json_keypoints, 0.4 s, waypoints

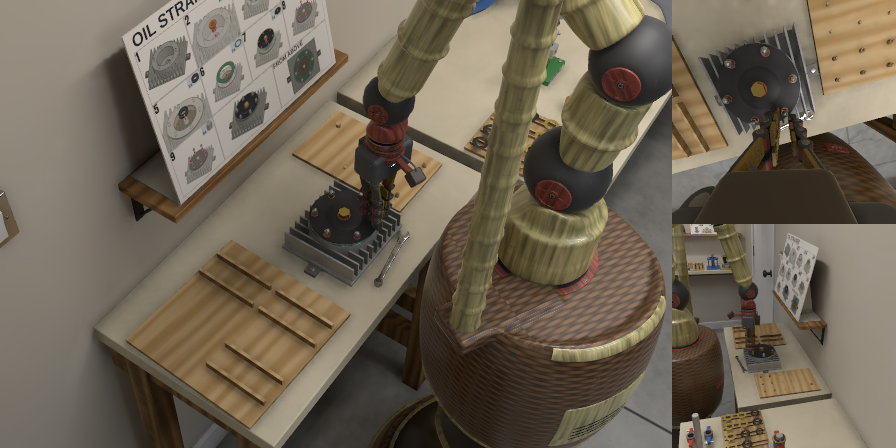R 288 156 88, 1 0 -100, 22 -97 1, 13. Camera -602 755 1329, 56 -32 -77, -47 -88 3
{"arm": {"points": [286.8, 156.1, 208.4, 284.1, 171.7, 88.3, 291.5, 139.3, 88.5]}}

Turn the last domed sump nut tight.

{"arm": {"points": [312.8, 157.7, 208.5, 309.5, 174.1, 88.5, 317.0, 140.8, 88.6]}}
